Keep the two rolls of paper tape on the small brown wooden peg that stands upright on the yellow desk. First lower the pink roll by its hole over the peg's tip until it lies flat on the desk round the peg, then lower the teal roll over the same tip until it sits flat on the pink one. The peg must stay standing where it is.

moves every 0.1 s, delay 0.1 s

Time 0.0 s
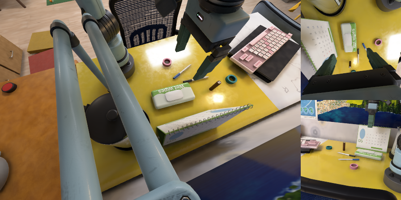C568 R527557295500600500465500594094

hold
R500501502
R499504505500500500494
R498511514
R498519525500500500488
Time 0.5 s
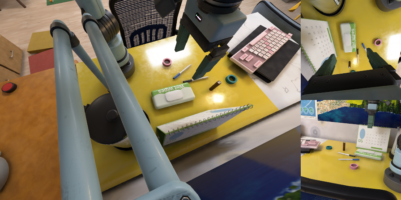C568 R527558296500600500465500594094

R497525535
R496529540500500500482
R496531542
R496531542501500500496
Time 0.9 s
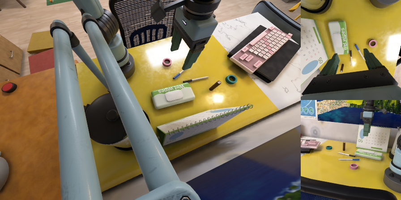C568 R526569311500600499465501594076

R496532543
R496532542
R496533540
R497535538
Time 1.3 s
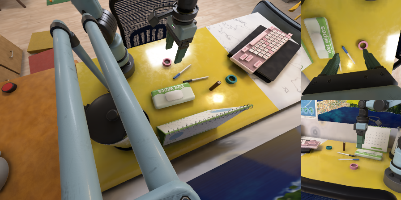C568 R524583329500600499465501594072

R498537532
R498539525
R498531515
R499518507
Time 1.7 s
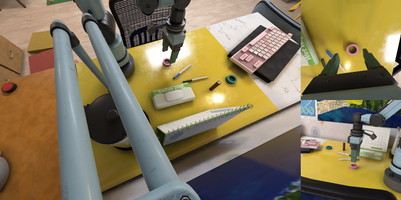C568 R523598341500600500465500594072

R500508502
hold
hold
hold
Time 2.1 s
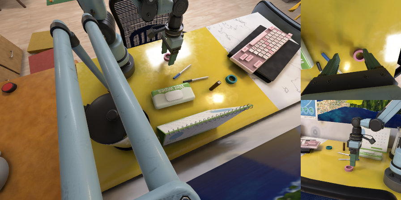C568 R523602342500600500465500594072

hold
R501498503
R502496507
R504497518
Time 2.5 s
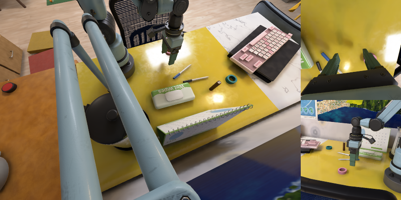C568 R524601343500600500465500594072

R505499528
R506501533
R506502532
R505502523
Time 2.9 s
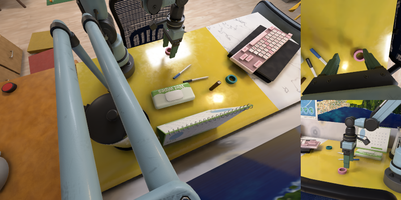C568 R526601355500600500465500594072

R503502514
R501501506
hold
R500500501
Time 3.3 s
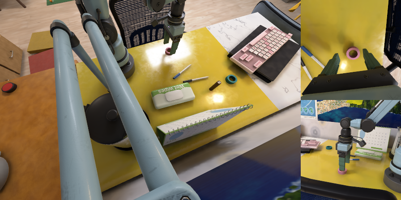C568 R527601360500600500465500594072

hold
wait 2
R502501501
R503502503
R503508505
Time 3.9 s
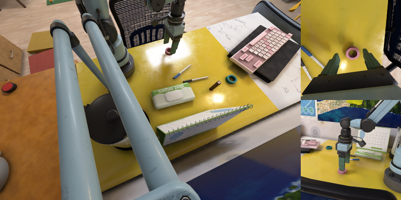C568 R527602360500600500465500594072

R503515506
R503516504
R501514501500500500472
R500509500
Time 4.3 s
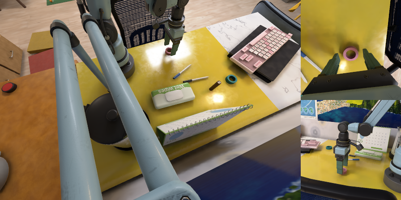C568 R529607362500600500465500594072

R500505500
hold
hold
hold
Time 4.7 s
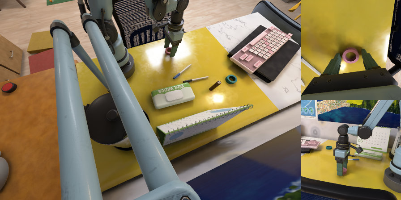C568 R529609362500600500465500594057

hold
hold
R500500500500500500496
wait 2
R500496500
R501490500
R502478497
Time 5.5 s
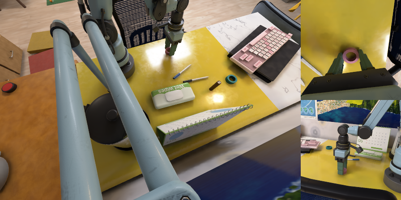C568 R529609362500600500465500594047

R505467493
R512462484
R521465475
R527474467
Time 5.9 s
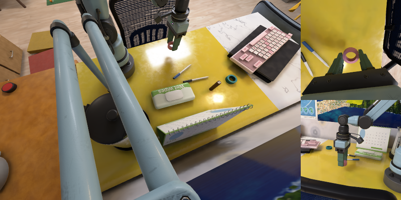C568 R531596359500600500465500594047

R531483461
R533491459
R533496458
R533499458
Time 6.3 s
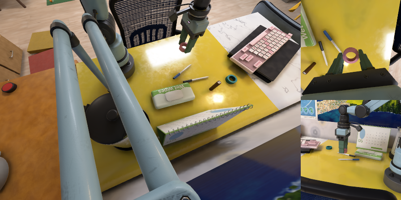C568 R543588344500600501465499594047

R533500459
R533500459
R534500458
R533501459
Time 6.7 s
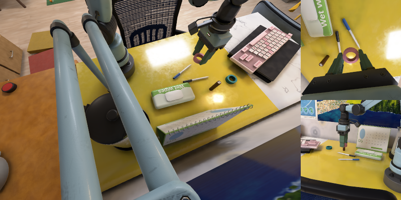C568 R557588326500600501465499594047

R532501459
R530503462
R526504467
R518505478
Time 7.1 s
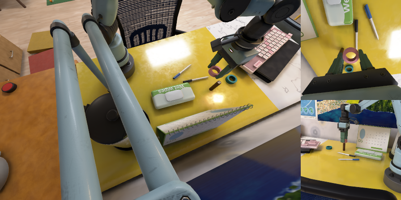C568 R570588309500600501465499594047

R509504489
R503503497
R501501499
hold
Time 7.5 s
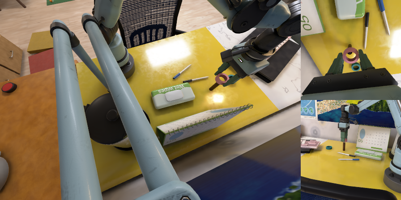C568 R575590302500600500465500594047

hold
hold
R500502499
R500504497
R500505497
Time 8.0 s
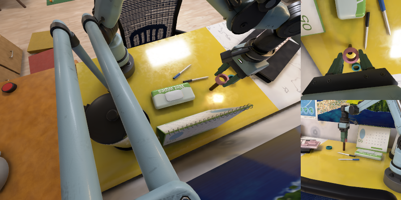C568 R575591302500600500465500594047

R500507499
R500513500
R500520500
R500524500
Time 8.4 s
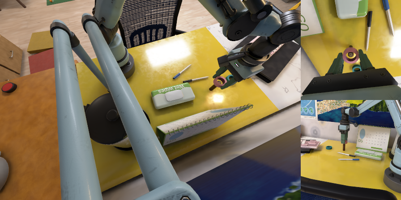C568 R575595302500600500465500594047

R500526500
R500525500
R500523500
R500516500
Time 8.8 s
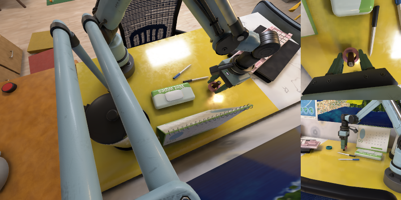C568 R575606302500600500465500594047

R500509500
R500504500
R500502500500500500525
hold
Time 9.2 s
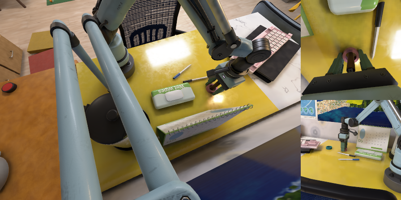C568 R575609302500600500465500594047

hold
hold
hold
hold
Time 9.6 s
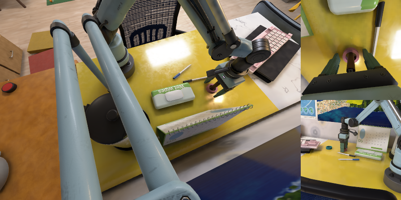C568 R575609302500600500465500594072

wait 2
R500496500
R500490500
R500478500
R502467501
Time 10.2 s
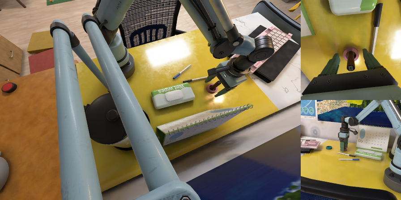C568 R575606302500600500465500594072

R509466505
R518470510
R528481515
R536490519
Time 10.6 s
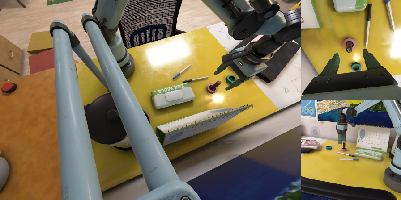C568 R580593304500600500465500594072

R540500521
R539508520500500500500
R532518517
R523524512
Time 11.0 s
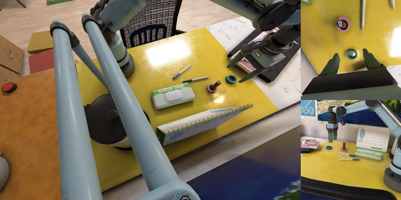C568 R596594312499600500465500594072

R513521506
R505513502
hold
R500502500
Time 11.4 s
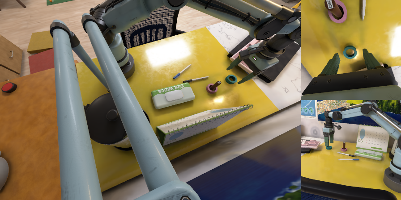C568 R601601315499600500465500594072

hold
hold
hold
R501504499
R502509499
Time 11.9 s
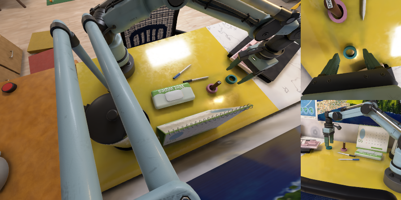C568 R601602315500600500465500594072

R503515499
R503519499500500500472
R502515499
R501508500
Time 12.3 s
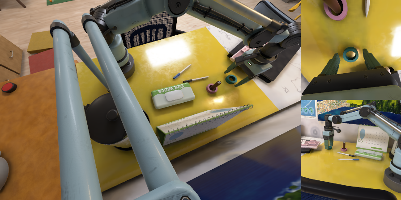C568 R602608314500600500465500594072

R500503500
R500501500
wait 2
R500500500500500500497
R500500500500500500497
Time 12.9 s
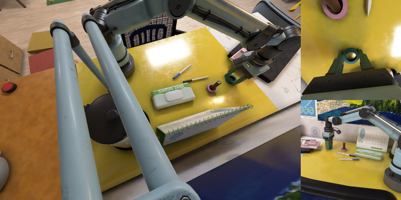C568 R602609314500600500465500594047

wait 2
R500497500
R500491500
R499480500
R497470499
R491464496
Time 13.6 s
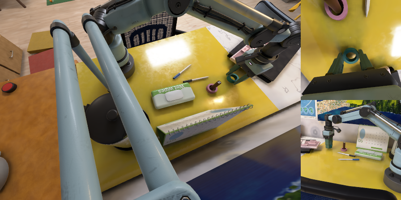C568 R602605314500600500465500594047

R485464492
R477471488
R469479485
R464488483
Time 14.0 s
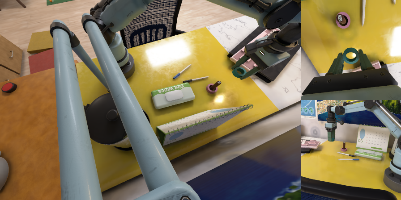C568 R598592312500600500465500594047

R462495482
R464501483
R469504485
R480505490
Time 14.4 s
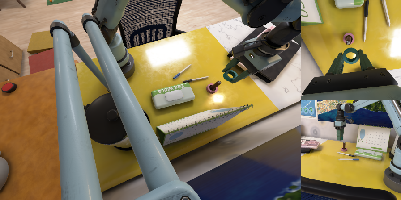C568 R581588304500600500465500594047

R490504495
R497503498
hold
hold
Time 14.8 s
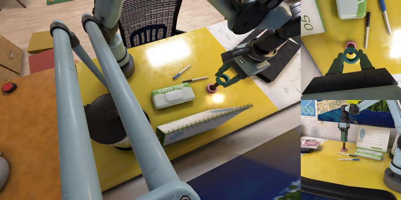C568 R575590301500600500465500594047

hold
R500500501
hold
R500500500
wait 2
R500502500
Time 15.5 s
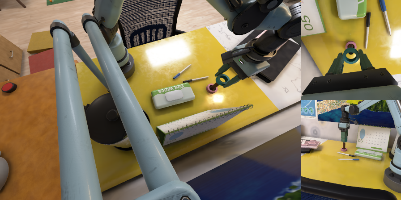C568 R575590301500600500465500594047

R499504500
R499510500
R500517500
R500521500
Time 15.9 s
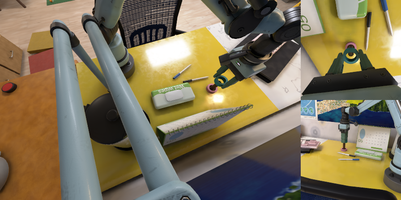C568 R575593301500600500465500594047

R500523501
R500522500
R500520500
R500513500
